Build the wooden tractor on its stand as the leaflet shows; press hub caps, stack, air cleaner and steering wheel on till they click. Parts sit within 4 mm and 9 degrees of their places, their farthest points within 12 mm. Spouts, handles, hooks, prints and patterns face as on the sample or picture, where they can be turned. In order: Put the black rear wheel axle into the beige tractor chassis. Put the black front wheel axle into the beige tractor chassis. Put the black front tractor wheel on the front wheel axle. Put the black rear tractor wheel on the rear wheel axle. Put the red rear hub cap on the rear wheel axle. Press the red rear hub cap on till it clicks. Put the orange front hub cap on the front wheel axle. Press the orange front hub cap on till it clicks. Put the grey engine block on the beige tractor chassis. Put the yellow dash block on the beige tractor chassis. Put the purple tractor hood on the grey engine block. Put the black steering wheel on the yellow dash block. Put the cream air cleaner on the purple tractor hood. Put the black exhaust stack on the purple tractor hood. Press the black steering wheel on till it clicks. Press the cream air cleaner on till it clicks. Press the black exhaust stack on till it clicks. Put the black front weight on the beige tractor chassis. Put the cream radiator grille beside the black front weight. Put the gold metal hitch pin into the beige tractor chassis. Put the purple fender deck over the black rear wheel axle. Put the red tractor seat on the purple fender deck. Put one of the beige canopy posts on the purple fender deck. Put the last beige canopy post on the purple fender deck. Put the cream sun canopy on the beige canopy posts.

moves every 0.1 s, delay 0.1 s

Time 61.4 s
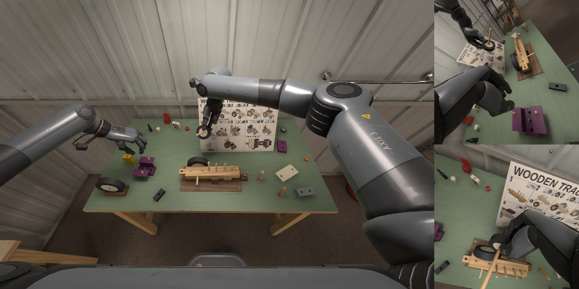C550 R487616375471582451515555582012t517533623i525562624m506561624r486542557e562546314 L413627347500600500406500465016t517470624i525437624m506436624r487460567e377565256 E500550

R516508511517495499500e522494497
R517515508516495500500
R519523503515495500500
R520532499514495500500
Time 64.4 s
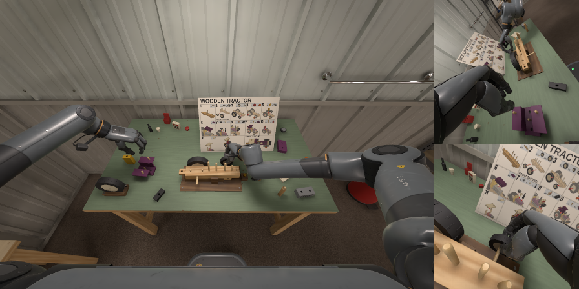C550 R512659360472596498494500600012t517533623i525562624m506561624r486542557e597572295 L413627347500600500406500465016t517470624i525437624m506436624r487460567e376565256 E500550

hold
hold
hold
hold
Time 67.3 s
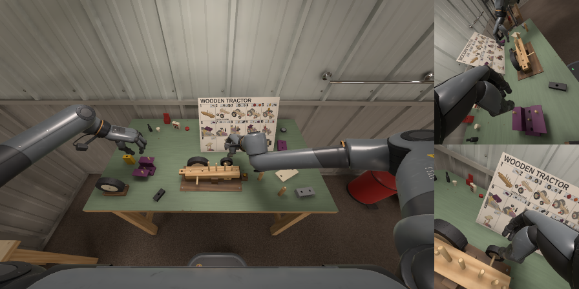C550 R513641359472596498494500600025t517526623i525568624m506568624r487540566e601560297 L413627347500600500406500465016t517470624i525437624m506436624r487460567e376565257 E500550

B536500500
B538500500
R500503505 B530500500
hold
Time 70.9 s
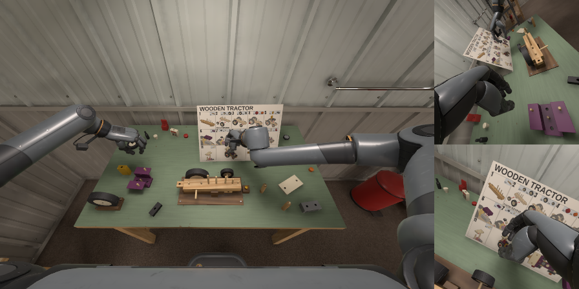C550 R513634359472596498494500600025t517526623i525568624m506568624r487540566e603556295 L413627348500600500406500465016t517470624i525437624m506436624r487460567e377565256 E500550

R500499500
hold
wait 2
Rt515504501i501511501m500506502r500500502
Rt540523493i504537498m500519504r500499516
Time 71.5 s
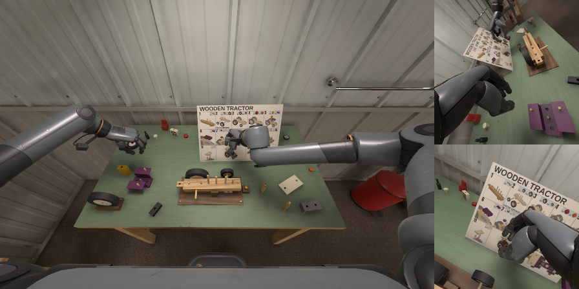C550 R513634359472596498494500600026t517526623i526569624m506568624r487540566e603556295 L413627348500600500406500465016t517470624i525437624m506436624r487460567e377565256 E500550

Rt549543478i506554487m500550500r499525546
Rt534556462i506557473m500573479r494576545
Rt501556458i504533480m500559474r492596515
Rt485537472i502515488r493576482
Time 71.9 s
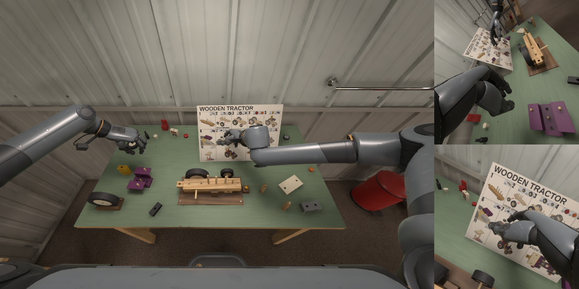C550 R513634359472596498494500600040t571566602i531624613m506621624r485568616e603556295 L413627348500600500406500465016t517470624i525437624m506436624r487460567e377565256 E500550

Rt491514490i501506494m500505495r497525486
Rt496500502i499493507m500490508r499505495
Rt497486510i496463524m500454521r502476514
Rt488472512i493431527m500413502r506434512
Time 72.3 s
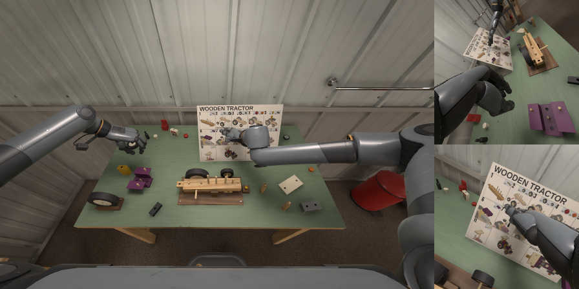C550 R513634359472596498494500600026t562600577i533639601m506646608r479637604e603556295 L413627348500600500406500465016t517470624i525437624m506436624r487460567e377565256 E500550

Rt477461507i492423513m500412464r508410478
Rt468458496i495449500m500447455r505433453
Rt477472495r502473455
Rt488485495m500497491
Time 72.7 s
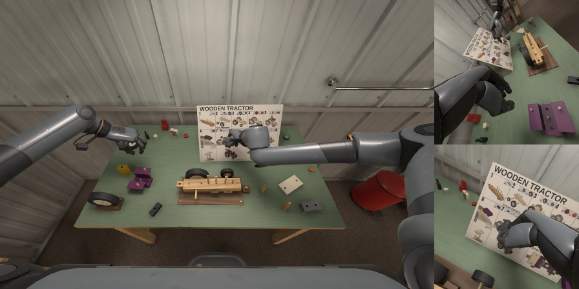C550 R513634359472596498494500600000t535554588i524549624m506545584r487542580e603556295 L413627348500600500406500465016t517470624i525437624m506436624r487460567e377565256 E500550

Rt492494495i500502501m500499494r500500493
Rt492495496i501509503m500500495r500500497
Rt493496495 Lt500505501i501494502m500504498
Rt493496495 Lt499517502i502480503m500515486
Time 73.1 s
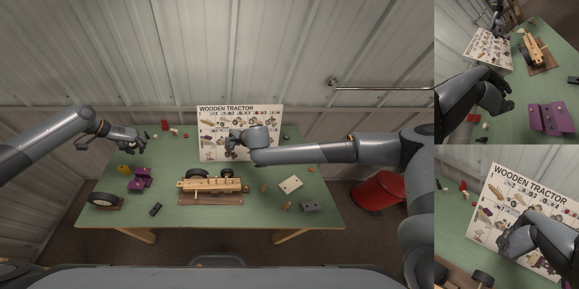C550 R513634359472596498494500600000t535547587i523538620m506543576r487540567e603556295 L413627348500600500406500465016t517470624i525437624m506436624r487460567e377565256 E500550

Rt494495495i501513505 Lt499532501i503467501m500520469
Rt494495496 Lt500536497i503467497m500514458
Rt494494495i501515506 Lt501526496i502479496m500504468
Rt495495496
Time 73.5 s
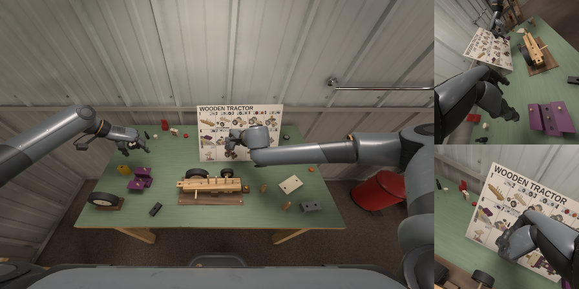C550 R513634359472596498494500600000t535545586i523537619m506544575r487540567e603556295 L413627348500600500406500465059t516504624i528401626m506458584r487460567e377565256 E500550

Rt495495496 Lm500499495
Ri501515506
Rt495494496i501516506 L500500500t500498501i500503501
R500502499499502498500 L499501501499498500500t500493501i499509501
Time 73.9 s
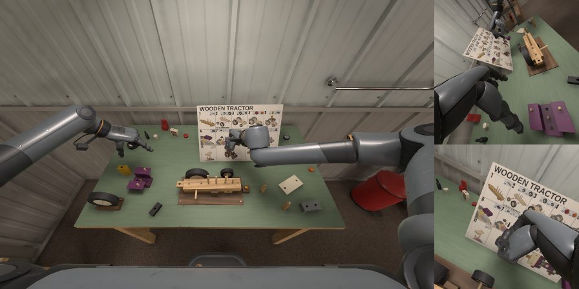C550 R513634359472596498494500600000t535544585i523536619m506544575r487540567e603556295 L413627348500600500406500465070t517513622i529395624m506456575r487460567e377565256 E500550

R499504498498504496500t496494496i501517506 L497503504499495500500t500491501i499509501
R498508497496507494500 L494505507498490499500t500494502i500504501m500500499r500500499
R498511497493510491500t496495496i501518507 L492507510496486498500t500500501i500500499m500500499r500499500
R498513497492511489500t496497496e476498518 L490509511496484498500t499500500i500503500m500500501
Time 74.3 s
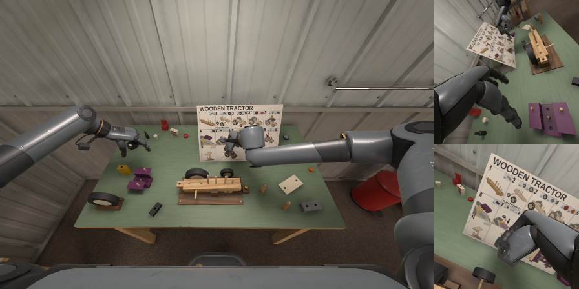C550 R512637358478597495502505600000t533541582i523545623m506544575r487540567e600556297 L411628350501600497411500455058t517504624i528403626m506456575r487460566e377565256 E500550

R498514497491512489500t498498498i500504501e475499517 L489509512496483498500t500500499m500500501r500500501
R498515496490512490500t498499498e475502515 L488509512496482498500t500498500i500501500
R499514496490512490500t498500499i500501500e474503514 L489508512496482498500
R499514496490512490500t498501499i500502500 L490509512496482497500t500496501i500504501m500500499r500500499
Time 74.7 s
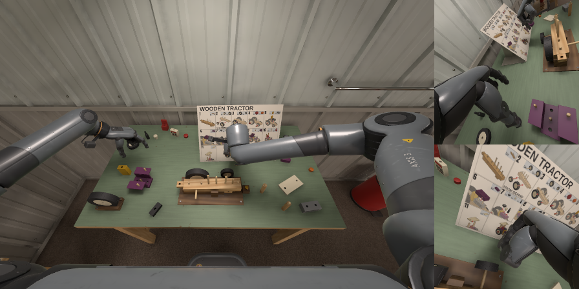C550 R512644356493598483524518595000t530541582i523547624m506544575r487540567e587556305 L406633355507599491427499432056t517504624i528406625m506456575r487460567e378568258 E500550

R499514496489513491500t498500499i500503501 L489509512497482497500t500499500i500500499r500500499
R499515497489513492500 L489510512497483497500i500501500
R499515497488512492500t499501499i500503501 L488509511497483497500t500497500i500504500m500500499r500500499
R499515497488512493500t498502498i500501500 L489508511497482497500t500501499i500499500m500500501r500500501
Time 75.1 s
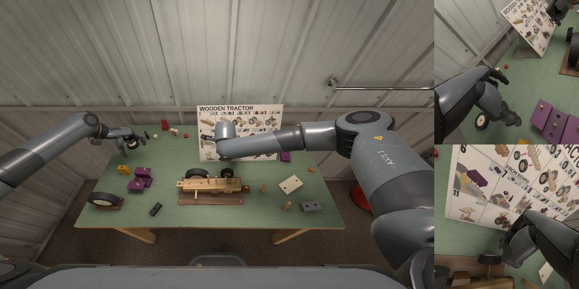C550 R512650354501595467544529585000t528541582i524548624m506544575r487540567e576560309 L401637360514598489447498415052t517501624i528409625m506456574r487460566e379570259 E500550

R500515497488512494500 L489509512498482496500t500498500i500502500m500501500r500500501
R500515496487512494500t498501499 L489509512498483496500t500501500i501497500m500500501
R500515496487512495500t499502499 L489509511498483496500
R500516497487512496500t499502498 L489509511499482496500
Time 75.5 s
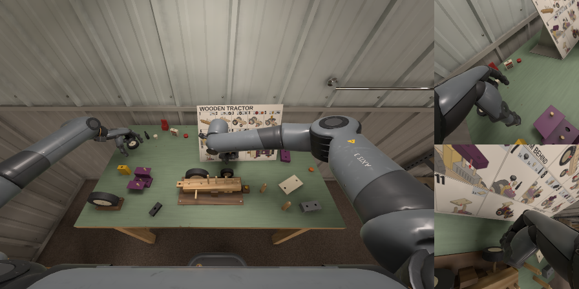C550 R512656352502588452559538571000t526542581i523546623m506544575r487540567e568564310 L397640365522597490468497405052t517501624i528408625m506456575r487460567e380572261 E500550

R501516497487512496500t500502498 L489509511499482496500
R501514497488511497500 L489509510499482496500
R501511497490509498500 L489509510499483496500
R501508498493506499500 L489509510499483495500e503504504
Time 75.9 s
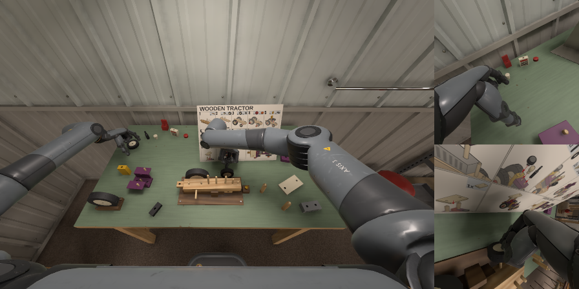C550 R512661350496577437572546552000t525542581i523546623m506544575r487540567e556571309 L392644369530595495494497400053t517502624i528407625m506456575r487460567e381574261 E500550

R501505498496504499500 L489508511500482495500e502502505
R501502499498502500500 L489509511500482496500e503504503
L490509510501483496500
L490509510501482496500
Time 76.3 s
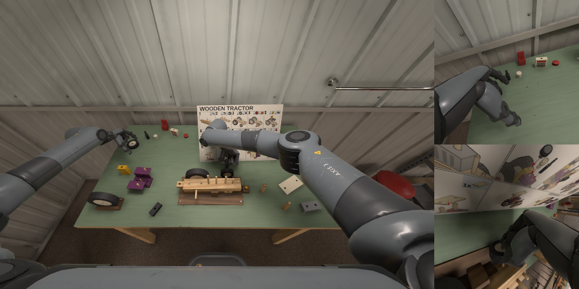C550 R512663349494573432575549545000t525543581i523546623m506544575r487540567e551574308 L388648374537593503520496402053t517502624i528407625m506456575r487460567e382576263 E500550

L489510510501482496500
L489510510501482495500
L489509510502482495500
R500500500 L490509510502482496500
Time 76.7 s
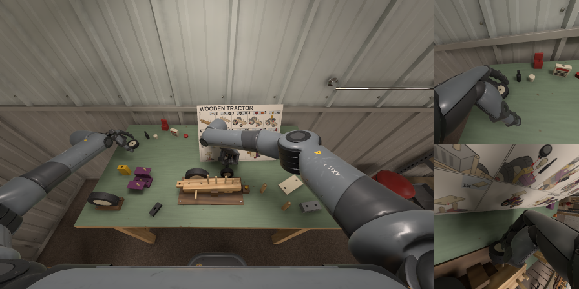C550 R512663350494573432575548546000t525543581i523546624m506544575r487540567e551574308 L382652379542589517547495412053t517502624i528407625m506456575r487460567e386581264 E500550

L490509510502482496500
L489510510502482496500
L489510510503482497500
L490510511503482497500
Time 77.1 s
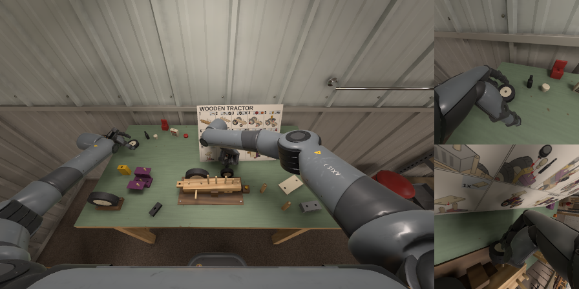C550 R512663350494574432575548546000t525543581i523547624m506544575r487540567e551574308 L378656384541587529566494425053t517502624i528407625m506456575r487460567e389586266 E500550

L490509511504482497500
L490508511504482497500
L491509509504482497500
L492508509503484497500
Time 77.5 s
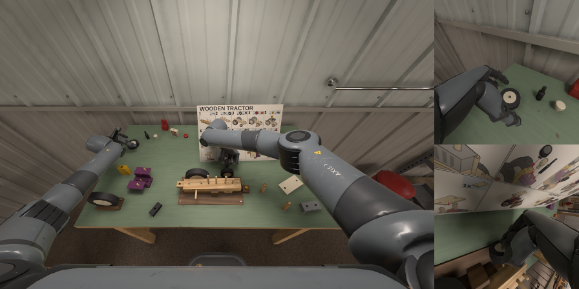C550 R512663350494573432575548546000t525543581i523547624m506544575r487540567e551574308 L374660389535583543583494445053t517502624i528407625m506456575r487460567e397594269 E500550

L493507508503487498500
L495505506502491499500
L498504502501494500500
L499500501501497500500
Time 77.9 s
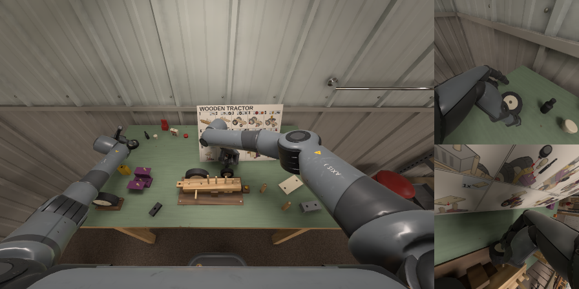C550 R512663349494573432575548546000t525543581i523547624m506544575r487540567e551574308 L371663392529580552591493460053t517502624i528407625m506456575r487460567e405598274 E500550

L499500500
hold
hold
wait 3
L500499499
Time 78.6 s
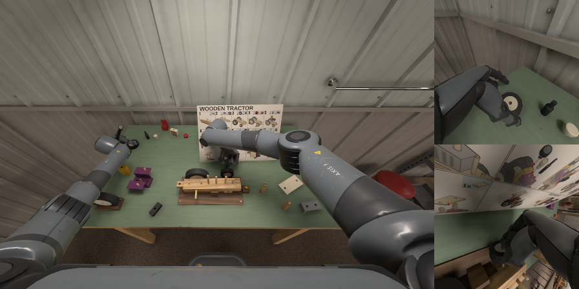C550 R512663350494573432575548546000t525543581i523547624m506544575r487540567e551574308 L371663392529580553592493461053t517502624i528407625m506456575r487460567e406598274 E500550

hold
L500499500
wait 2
L500501500
R501500499 L501504500
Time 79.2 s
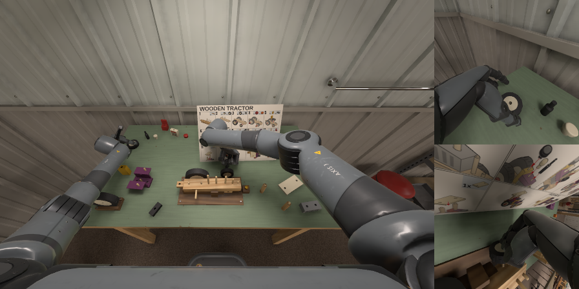C550 R512663350494573432575548546000t525543581i523547624m506544575r487540567e551574308 L371663392528580553592493461053t517502624i528407625m506456575r487460567e406598274 E500550

R501499497 L502508500501500501500
R501499495 L502512501i500501500
R501499493 L501514500t500497500i500502500
R501500491 L501515500
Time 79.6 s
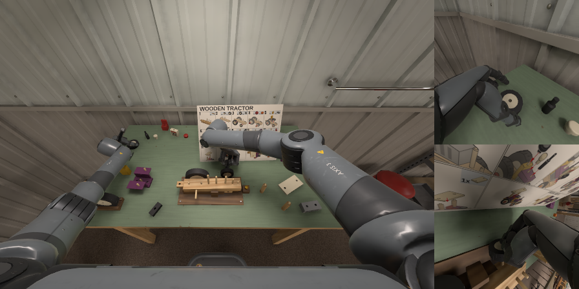C550 R513663348494574433575548546000t525543581i523547624m506544575r487540567e554574308 L371667392528580553592494460052t517501624i528408625m506456575r487460567e409599276 E500550

R501500489e510495502 L501513500
R500500489i500502500 L501508500t500496500i500505500m500500499r500500499
R500500489 L500503500t500501500i500501500r500500499
R500500488i500502501 Lt500496500i500505500
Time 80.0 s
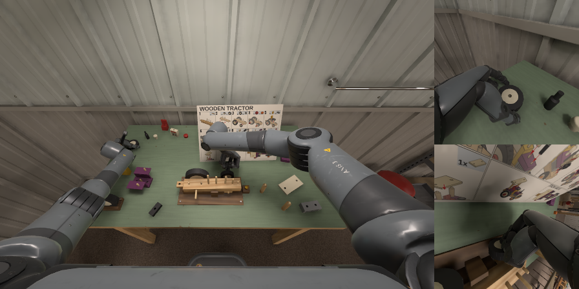C550 R513663344494574433575548546000t525543581i523547624m506544575r487540567e557572309 L372671392528580553592494460047t517497624i527411625m506456575r487460566e412599279 E500550

R501500489 Lt499501500i500498500r500500501
R501500491 Lm500500501r500500501
R501500493 Lt500502499
R500500495t500500499
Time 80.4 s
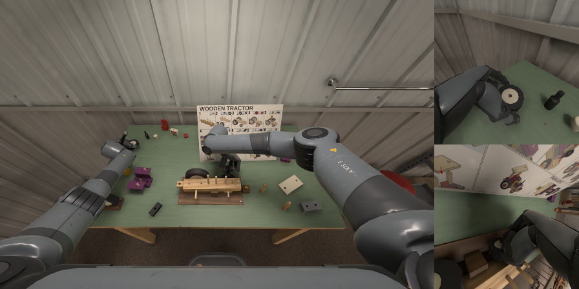C550 R513663339494574433575548546000t525544581i524549624m506544575r487540567e561572309 L372671392528580553592494460049t517498624i528410625m506456575r487460567e412599280 E500550

Ri500499500
hold
Lt500497500i500501499
Rt499500499 Lt500491500i499506499
Lt500494500i499511500
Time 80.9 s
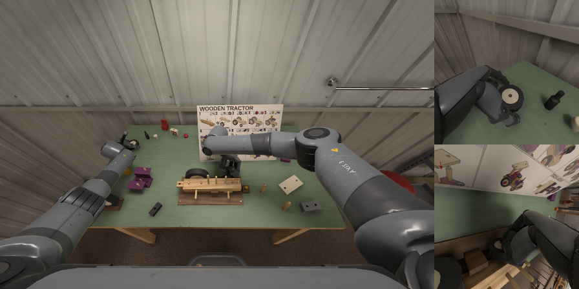C550 R513663339494573432575549546000t525544581i524548624m506544575r487540567e561572309 L372671392528580553592494461048t517498623i527410625m506456575r487460567e412599279 E500550

Rt498501500i500499500 Lt500492500i499507500m500500499r500500499
Lt501483499i499514499m500500497r500500497
Lt501473497i498522497
Lt502472496i498525496m500500497r500500497
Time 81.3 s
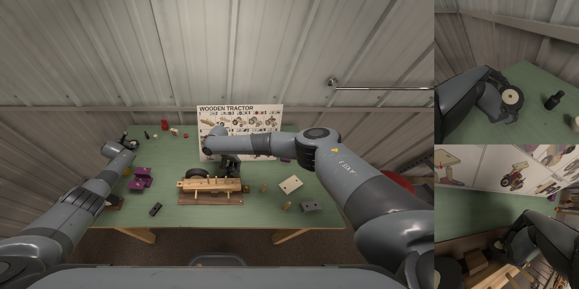C550 R513663339494573432575549546000t523544580i524548624m506544575r487540567e561572309 L372671392528580553592494461038t516490623i527416625m506456573r487460565e412599279 E500550

Lt503472496i498527495m500500497r500500497
Lt504473496m500500497r500500497
Lm500500497r500500497
Lt505473496m500500497r500500497
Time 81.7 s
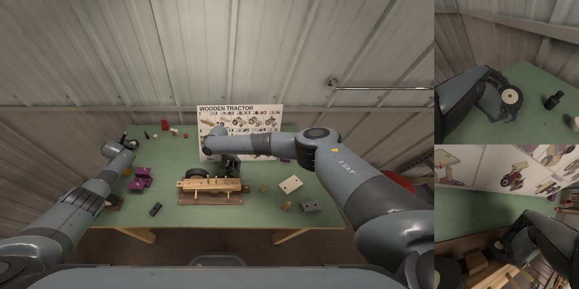C550 R513663339494573432575549546000t523544580i524548624m506544575r487540567e561572309 L372671392528580553592494461036t515489623i527417625m506456570r487460561e412599280 E500550

hold
Lm500500497r500499498
hold
Lm500500497r500499498
hold
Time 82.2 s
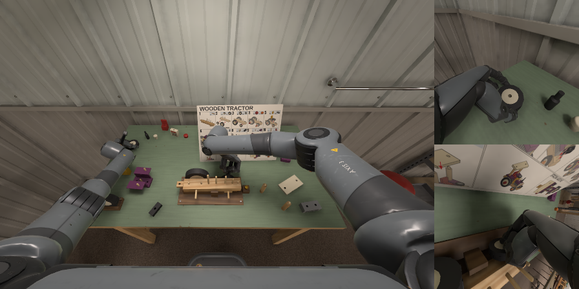C550 R513663339494573432575549546000t523544580i524548624m506544575r487540567e561572309 L372671392528580553592494461037t516489623i527417625m506456565r487459558e412599279 E500550

L499501500
hold
hold
L500499500
L500496500
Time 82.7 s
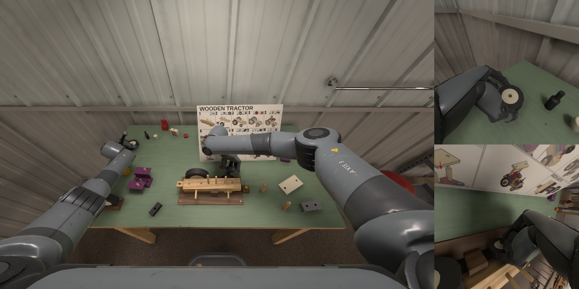C550 R513663339494573432575549546000t523544580i524548624m506544575r487540567e561572309 L371671392528580553592494461037t516489624i527417625m506456564r487458557e412599280 E500550

L501490499
L503483497500502501500
R500499499501500500500 L509475489498506503500e472500471
L517469481495510505500e463495462
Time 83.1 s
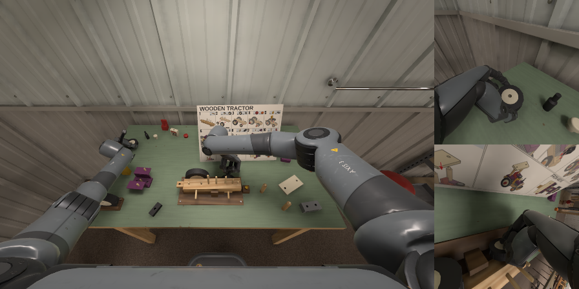C550 R513663338494573432575549546000t523544580i524548624m506544575r487540567e561572309 L372668391528580553591495460036t515489623i527417625m506456564r487458557e409600275 E500550

L524464474494514507500
R500500500 L527462471494516508500
L528462470494516509500
L529463470494516509500t506473496m500499500r500499500
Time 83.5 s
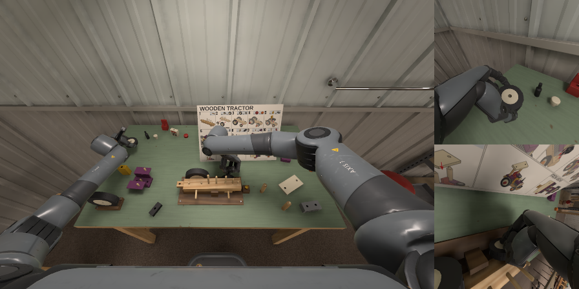C550 R513663339494574433575548546000t523544580i524548624m506544575r487540567e562572309 L381653382528587542583500445036t515489623i527417625m506456564r487458557e394596259 E500550

L529467470494517509500
L529472471495517509500e477471480
L529478471496517510500
L529484471496517510500
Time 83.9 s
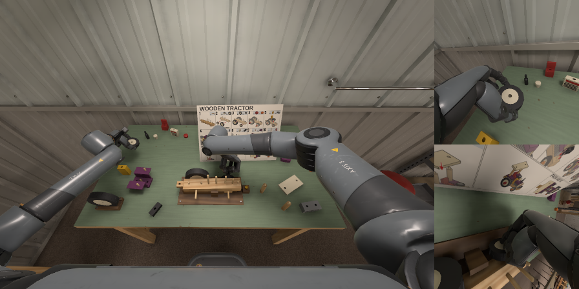C550 R513663339494574433575548546000t523544580i524548624m506544575r487540567e561572309 L393639369523593528568505427037t516489624i527417625m506455564r486457557e383586248 E500550

L529491471497516510500
L529496471498516510500
L529499471499516510500
L530499472499516511500
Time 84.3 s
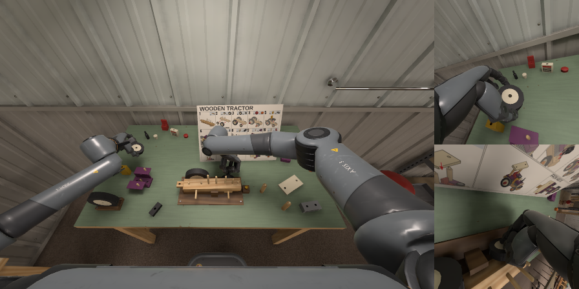C550 R513663339494574433575548546000t523544580i524548624m506544575r487540567e561572309 L405635356514597520547511413037t517489624i527417625m506455564r486457557e378578240 E500550

L530500472500516511500
L529500471501516510500e495487489
L529500470502516510500
L529499471502516510500
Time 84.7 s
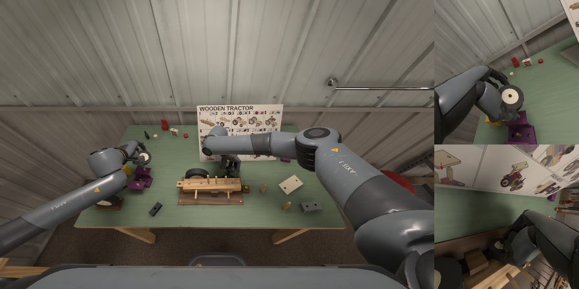C550 R513663339494574433575548546000t523544580i524548624m506544575r487540567e561572309 L419635342501598518520518404037t517489624i527417625m506455564r486457557e376573234 E500550

L529500471503516510500
L529500471503516510500
L529501470504516509500
L529500470505516509500
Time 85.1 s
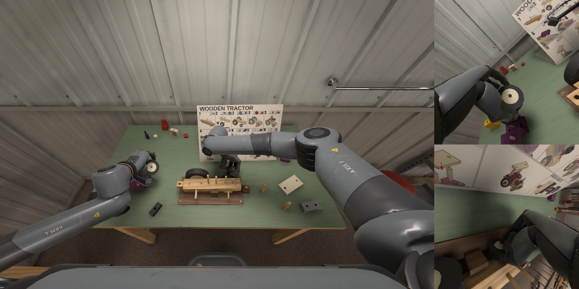C550 R513663339494574433575548546000t523544580i524548624m506544575r487540567e561572309 L430635332492597523497522403037t517489624i527417625m506455564r486457557e376572230 E500550

L529501470505515509500
L528501470506515508500e501499489
L528501470507516508500
L528500470507516508500
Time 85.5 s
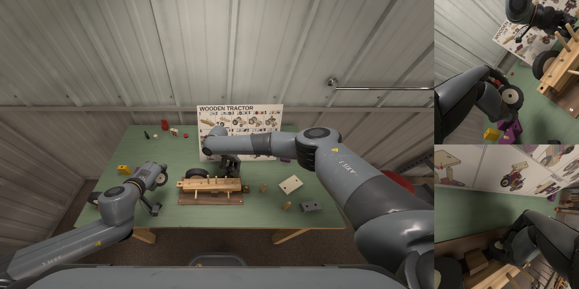C550 R513663339494574433575548546000t523544580i524548624m506544575r487540567e561572309 L442635319485593533471528408037t517490624i527417625m506455564r486457557e376572225 E500550

L528500470507516507500
L528501471508516506500
L530504473508516506500
L531507477509515505500
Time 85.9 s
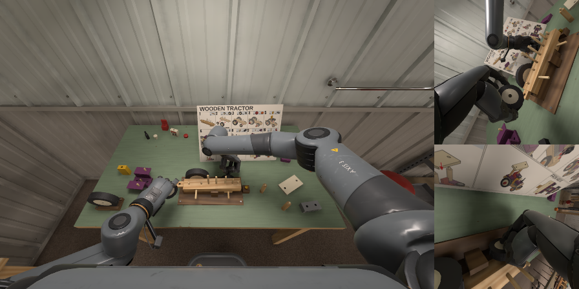C550 R513663339494574433575548546000t523544580i524548624m506544575r487540567e561572309 L455635307484587547447533422037t517490624i527417625m506455564r486457557e378573219 E500550

L534511484509515505500e509521497
L537515490509515504500e512527503
L541520496509515504500
L543524501509515503500
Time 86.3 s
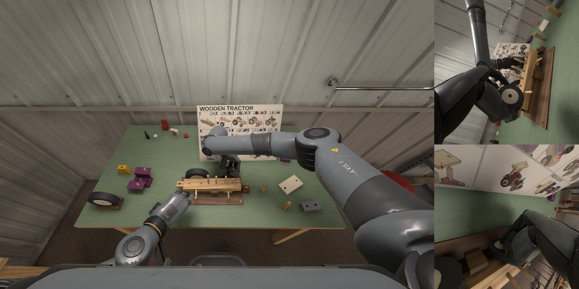C550 R513663339494574433575548546000t523544580i524548624m506544575r487540567e561572309 L472640299491577563427538443037t517490624i527417625m506455564r486457557e385586217 E500550

L545526505509515502500
L546528507509516502500
L547529509509515501500
L546529509509515500500
